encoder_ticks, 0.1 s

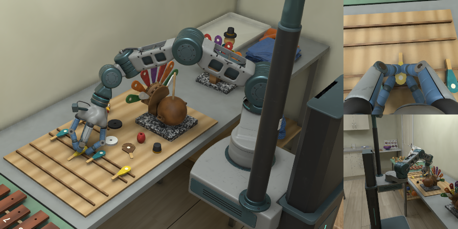R joints 63 -92 61 64 -31 33 100, 557 258 39, 3 51 -86, 67 -65 -36, 20, tips 0 -10 157, 12 0 157, 0 30 157, -29 0 157. Torso joints 585. Base. Camera -515 1151 1114, 51 -66 -56, -76 -64 6
2768,999,2744,2772,1695,2426,3181,20,0,-10,157,12,0,157,0,30,157,-29,0,157,585,0,0,2048

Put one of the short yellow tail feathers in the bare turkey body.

2768,999,2728,2776,1691,2436,3188,5,0,-8,156,7,0,155,0,26,156,-26,0,156,586,0,0,2048
